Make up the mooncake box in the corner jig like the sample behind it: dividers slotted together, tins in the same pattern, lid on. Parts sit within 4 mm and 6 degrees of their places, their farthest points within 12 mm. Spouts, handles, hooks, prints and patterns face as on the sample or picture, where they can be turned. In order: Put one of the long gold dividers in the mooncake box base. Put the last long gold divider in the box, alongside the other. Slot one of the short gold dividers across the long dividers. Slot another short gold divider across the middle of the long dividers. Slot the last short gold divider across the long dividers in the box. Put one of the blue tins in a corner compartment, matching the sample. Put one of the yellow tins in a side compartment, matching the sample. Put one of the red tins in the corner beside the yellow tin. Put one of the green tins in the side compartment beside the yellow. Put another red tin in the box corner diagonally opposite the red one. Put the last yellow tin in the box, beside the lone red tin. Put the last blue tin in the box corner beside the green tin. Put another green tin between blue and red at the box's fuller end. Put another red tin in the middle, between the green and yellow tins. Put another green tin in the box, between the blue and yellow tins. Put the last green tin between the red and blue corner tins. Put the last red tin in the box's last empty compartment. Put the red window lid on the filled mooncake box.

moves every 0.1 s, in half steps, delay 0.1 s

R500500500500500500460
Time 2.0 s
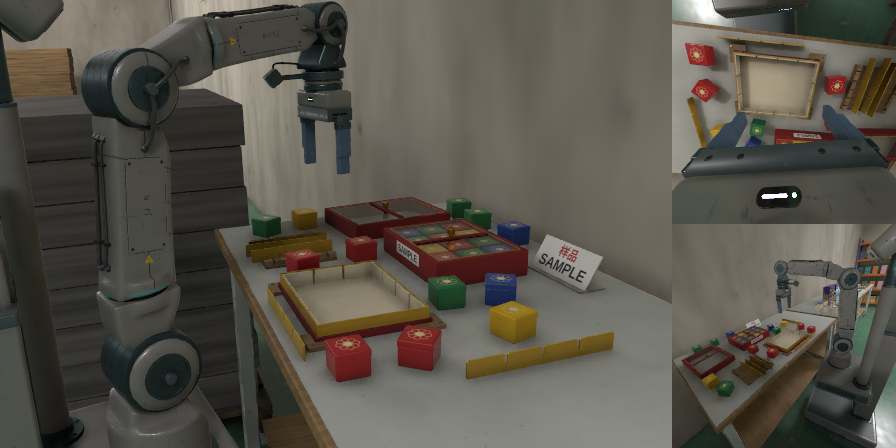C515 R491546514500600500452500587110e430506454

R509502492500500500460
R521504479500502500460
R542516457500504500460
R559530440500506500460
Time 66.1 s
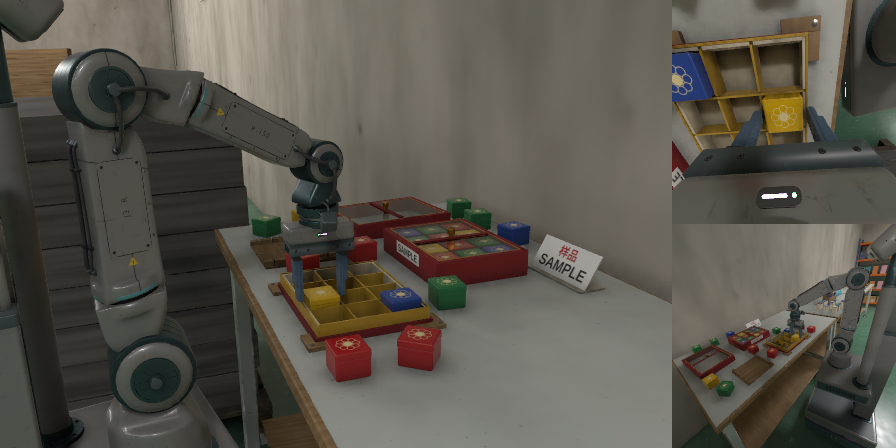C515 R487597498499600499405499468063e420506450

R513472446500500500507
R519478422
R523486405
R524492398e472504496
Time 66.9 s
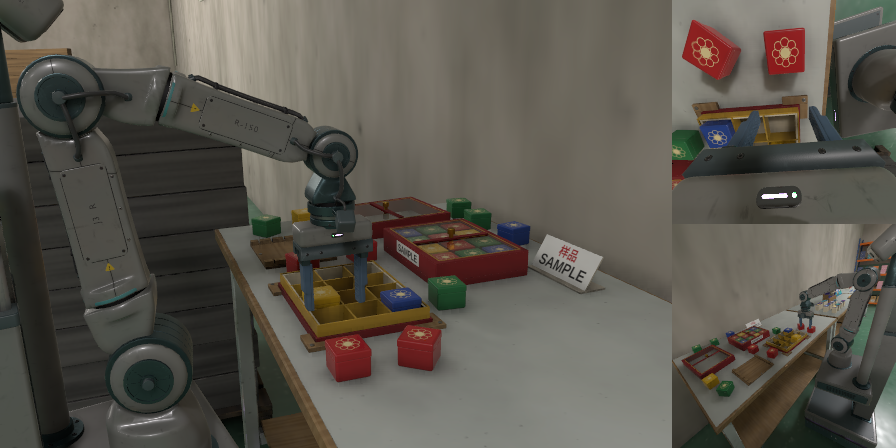C515 R494591465500600500405500468070e412508447

R519508425
R513512446
R507510469
R503506489
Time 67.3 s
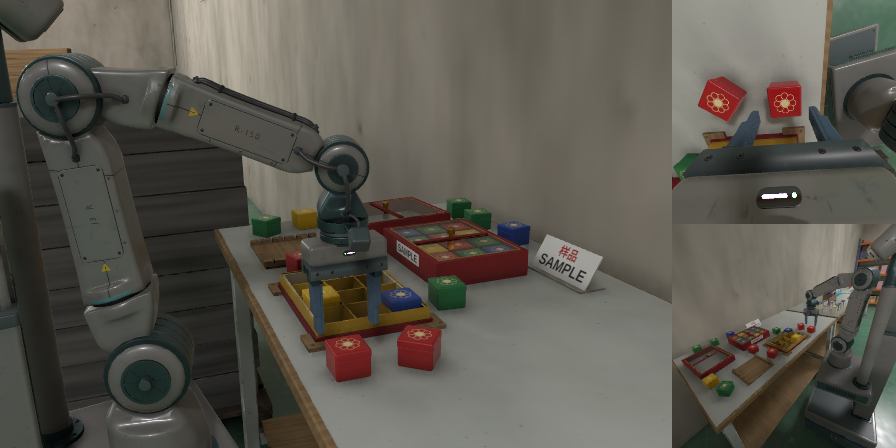C515 R498593451500600500405500468070e414507447

hold
R500500500
hold
hold
hold
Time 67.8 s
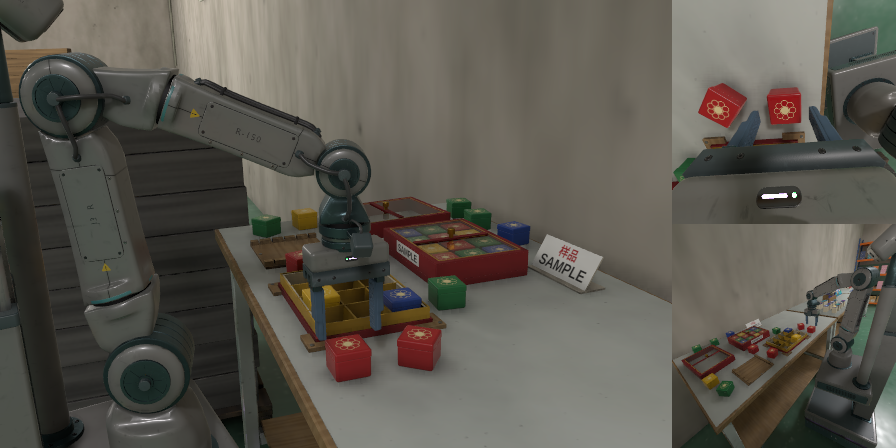C515 R498593450500600500405500468070e414507447

R497514503500502500500
R496528504
R497534505501502501500
R500532503
R500522500
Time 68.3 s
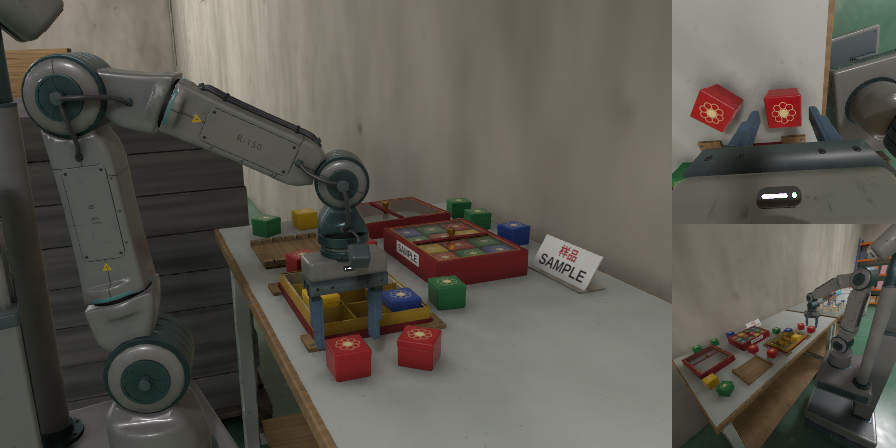C515 R497599451500600500405500469070e416507447

R500512500
hold
hold
hold
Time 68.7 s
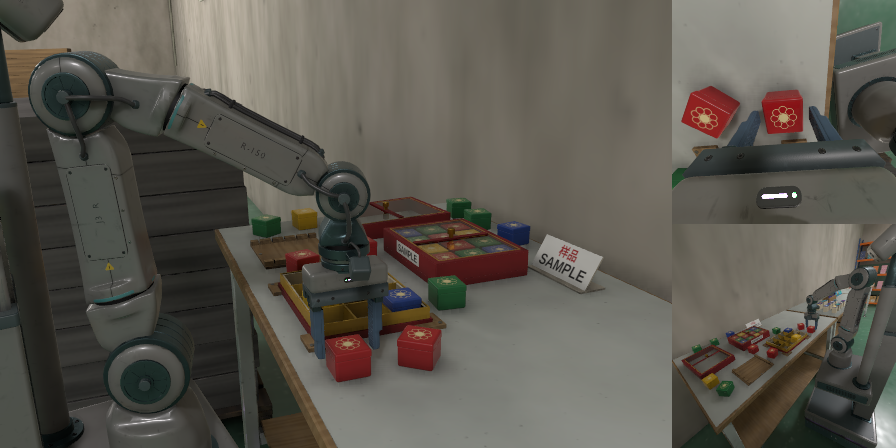C515 R497601451500600500405500469070e417507447

R500500500500500500478
hold
hold
hold
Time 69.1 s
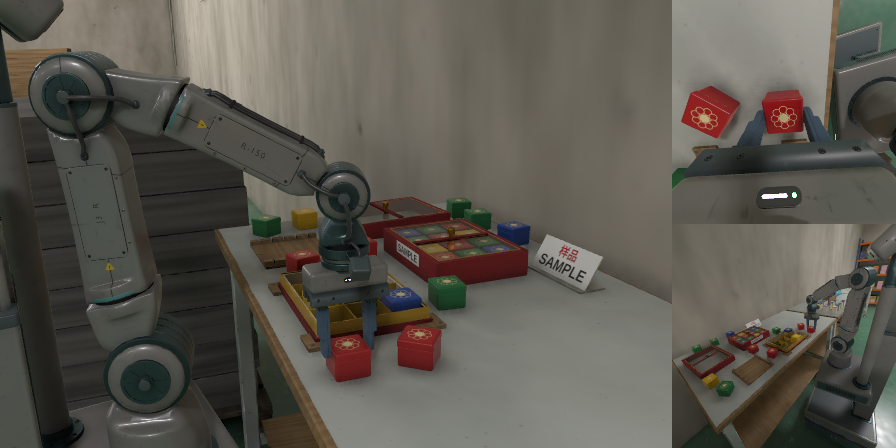C515 R497601451500600500405500469053e417507447

R499490501
R500476506500500500493
R497462524499500499504
R491454550
R486452577
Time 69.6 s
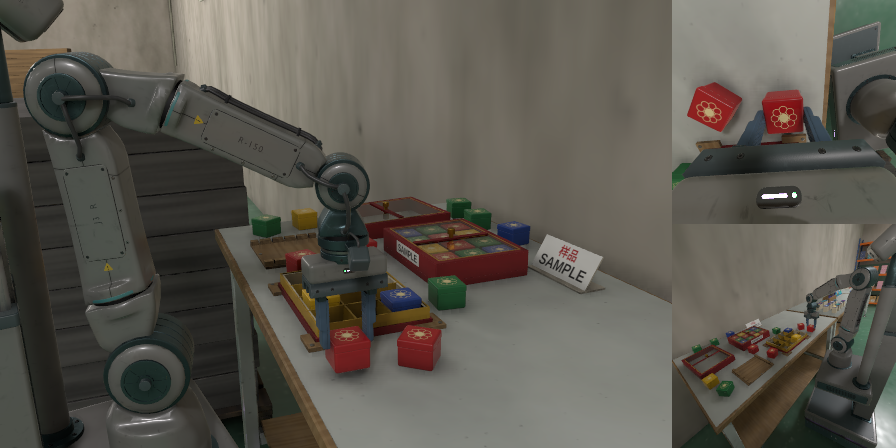C515 R497596454500600500405500469053e413507446

R482456594501498501500
R483464598
R483472595
R485482580
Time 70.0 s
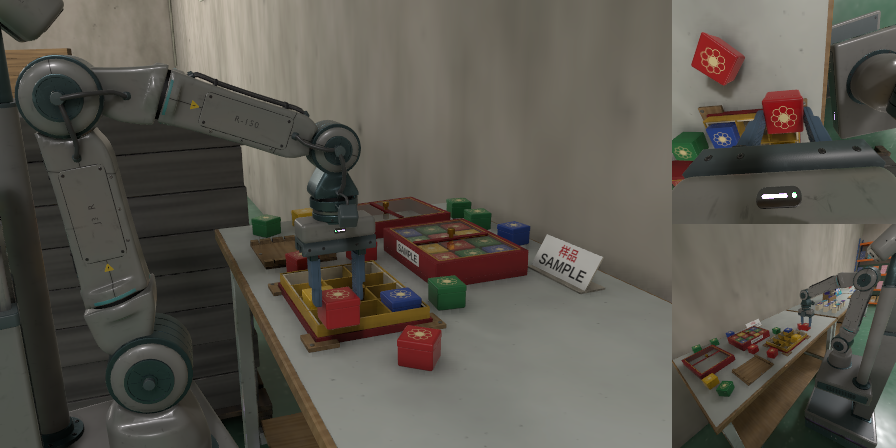C515 R494587472500600500405500469053e412507446

R488494559
R494500535
R498502515
hold
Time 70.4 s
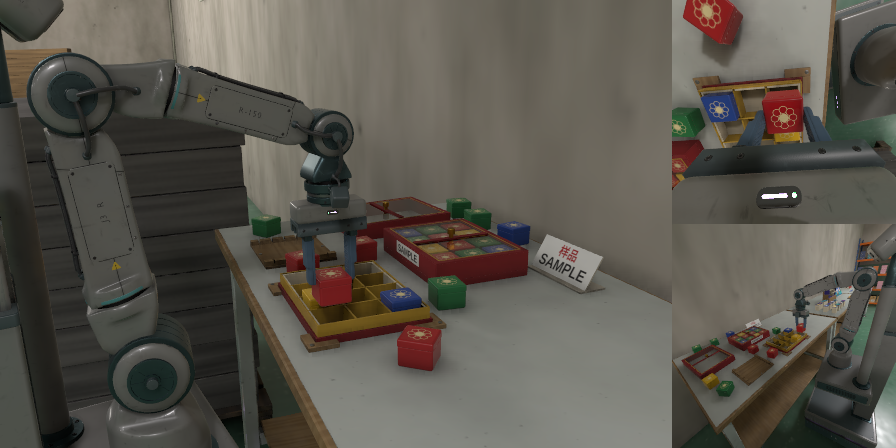C515 R492586483500600500405500469053e414507447

hold
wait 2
R501514499
R501528499
R500538500
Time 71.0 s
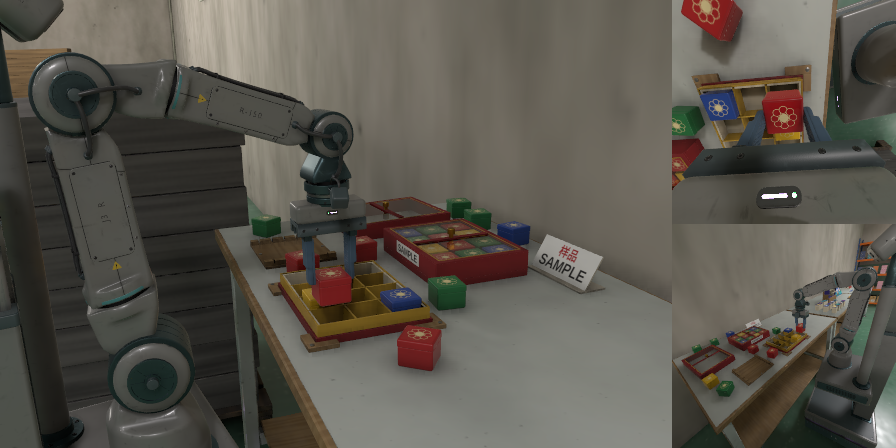C515 R492588483500600500405500469053e415507447

R500538500
R500538500
R500536500
R500532500
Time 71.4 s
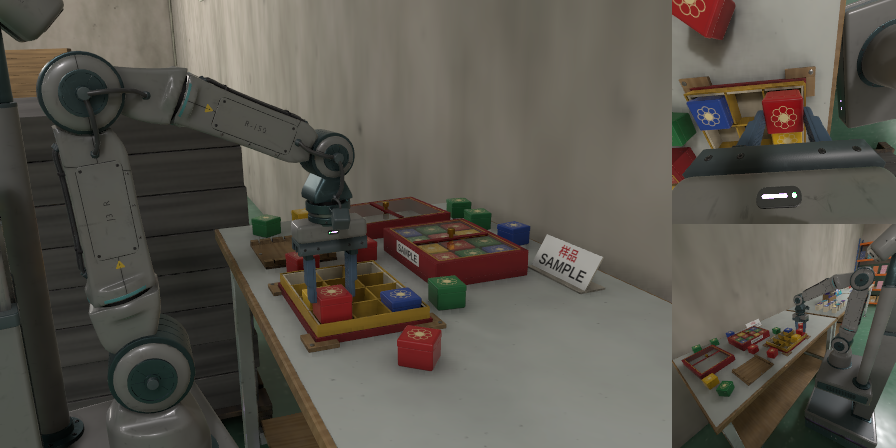C515 R492596483500600500405500469053e417507448

R500526500
R500514500
hold
hold
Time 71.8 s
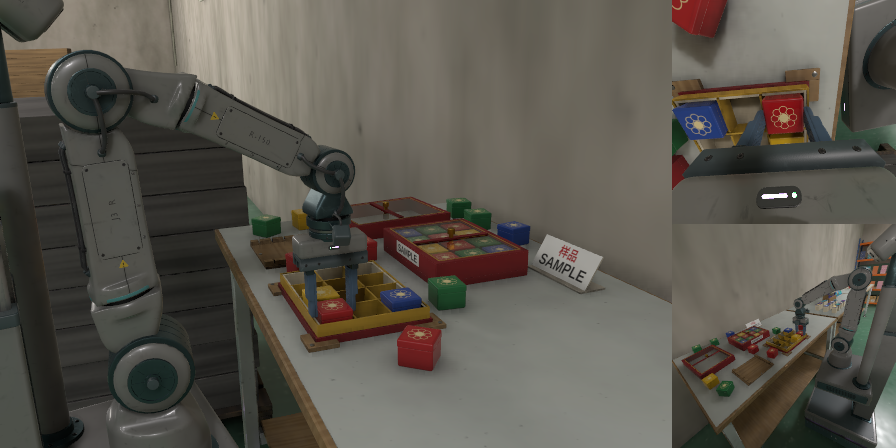C515 R492600483500600500405500469053e419507448

R499504499500500500510
hold
R500502500
hold
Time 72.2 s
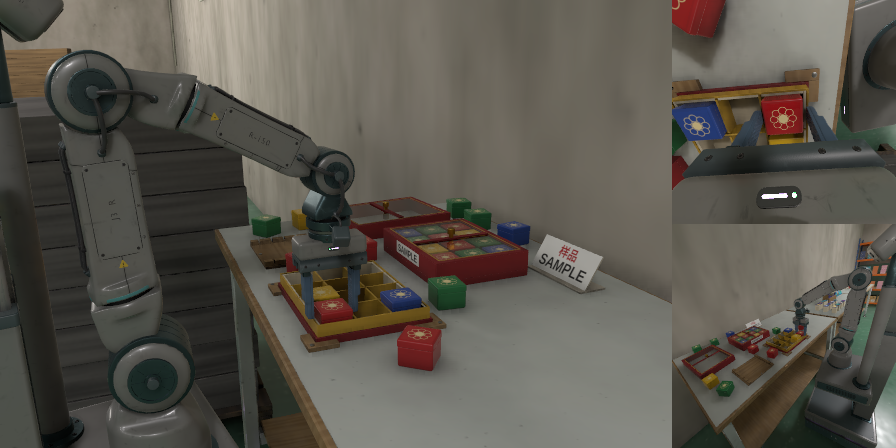C515 R492600483500600500405500469063e419507448

R500490500
R500472500
R514458506
R539454519500502500500
R566462532500504500507
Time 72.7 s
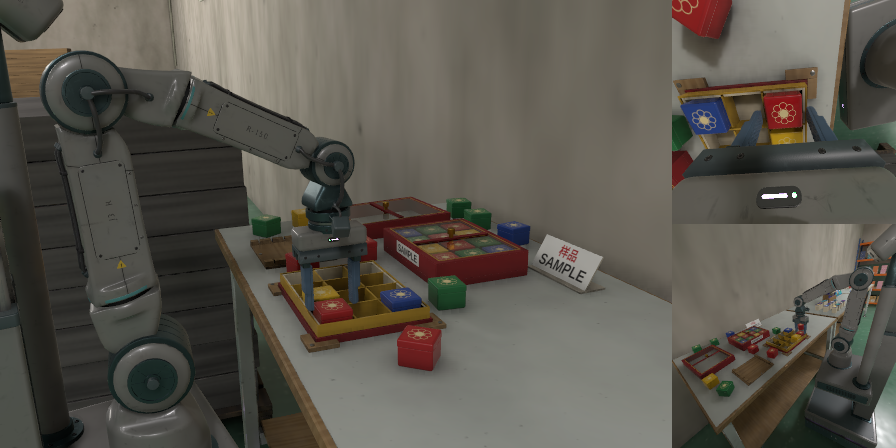C515 R493594484500600500405500469063e420507449

R587472543500504500500
R598484550500506500500
R603494553500506500500
R603500553500506500500
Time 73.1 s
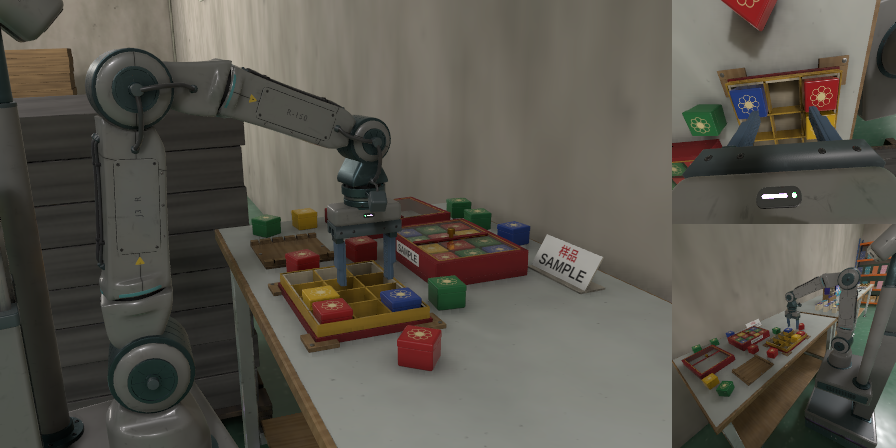C515 R511589493500600500404500472070e439507455

R603504553501506499500
R600508550501506499500
R595512547501506499500
R581516540e582534526
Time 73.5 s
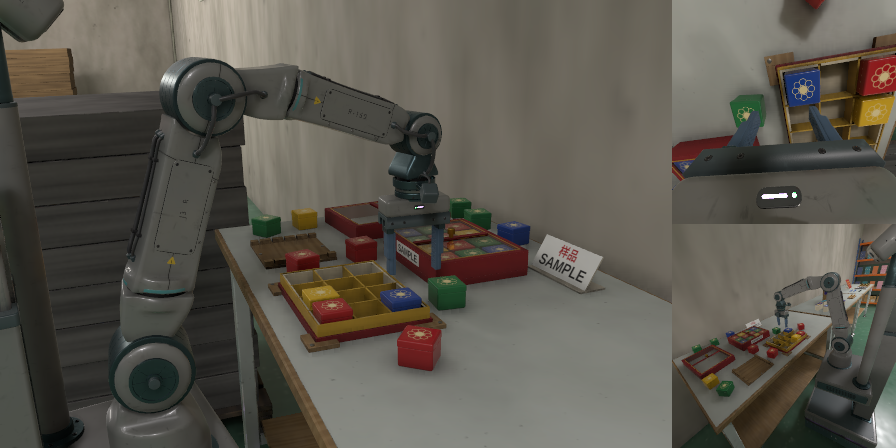C515 R532590503499600500403499476070e459513463

R558518529
R533512516501502499500
R512506508
hold
